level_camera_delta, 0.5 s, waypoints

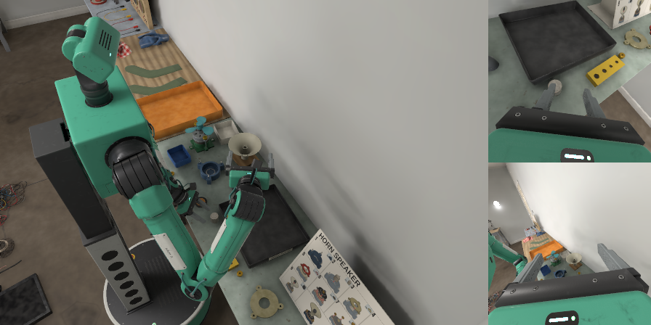R 20 803 743, 4 15 99, 100 3 -5, 110. L -166 1293 859, 70 70 -16, -23 0 -97, 56. Base. Camera 2183, 0 75 67, 100 0 0

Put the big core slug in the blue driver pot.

R500500500500500500500 L510503524500446500500 B500500500
